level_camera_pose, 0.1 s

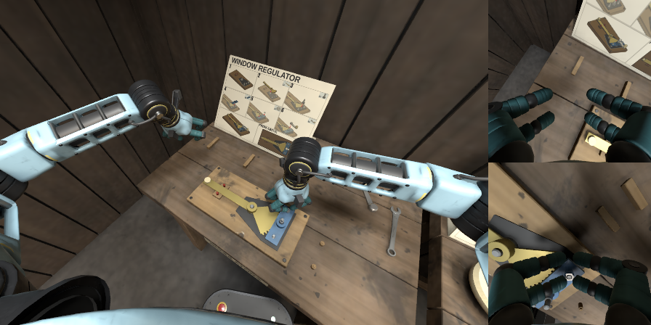R 126 520 257, 1 100 0, 98 -1 20, 7, tips 19 -12 109, 19 12 109, -19 12 109, -19 -11 109. L -179 424 468, 12 87 48, 99 -8 -11, 40, tips 19 28 112, 19 -28 112, -19 -28 112, -19 28 112. Base. Camera 1370, 0 77 63, 100 0 0
R531630314501600500598499520007t500500500i500500500m500500500r500500500 L455606367512587548599492489040t500500500i500500500m500500500r500500500 B500500500

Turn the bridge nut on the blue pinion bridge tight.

R530632314500600500588500547007 Lt500501500m500499500
